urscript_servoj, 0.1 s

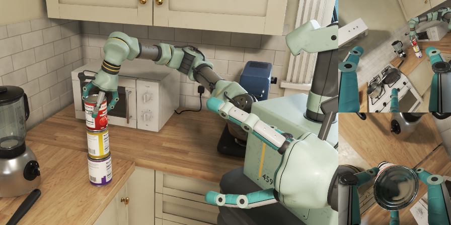R joints 46 102 -30 101 -125 106 -98, 359 -632 297, 31 -20 -93, -39 -92 7, 69, tips 0 -46 146, 35 21 146, -36 21 146. L joints 67 54 -13 136 -89 64 -93, 348 108 523, 29 -95 -7, -96 -29 -1, 142, tips 0 82 147, 71 -41 147, -71 -41 147. Torso joints 466. Camera 630 449 761, -42 -81 -40, -89 45 2
servoj([0.8111, 1.7803, -0.5257, 1.7653, -2.1838, 1.8520, -1.7100]) # right
rq_move(131) # right
set_thumb([0.000, -0.046, 0.146]) # right
set_index([0.035, 0.021, 0.146]) # right
set_middle([-0.036, 0.021, 0.146]) # right
servoj([1.1685, 0.9341, -0.2208, 2.3706, -1.5563, 1.1129, -1.6269]) # left
rq_move(0) # left
set_thumb([0.000, 0.082, 0.147]) # left
set_index([0.071, -0.041, 0.147]) # left
set_middle([-0.071, -0.041, 0.147]) # left
set_torso([0.466])

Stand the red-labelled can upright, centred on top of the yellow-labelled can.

servoj([0.8120, 1.7802, -0.5310, 1.7673, -2.1826, 1.8487, -1.7067]) # right
rq_move(157) # right
set_thumb([0.000, -0.010, 0.134]) # right
set_index([-0.006, -0.006, 0.122]) # right
set_middle([0.008, -0.004, 0.122]) # right
servoj([1.1696, 0.9336, -0.2225, 2.3706, -1.5578, 1.1129, -1.6261]) # left
